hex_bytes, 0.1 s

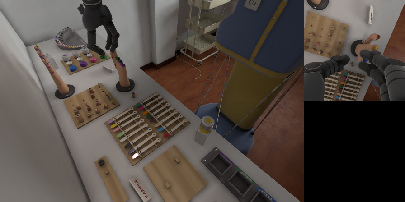R -211 344 602, -6 99 12, 61 -6 79, 20, tips 0 -22 176, 15 21 178, -15 20 178. Base. Camera 1365, -4 75 66, 100 5 0

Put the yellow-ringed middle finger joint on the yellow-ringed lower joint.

7E07AA8437FB7DC716DE9800800800800800800800800800800800800
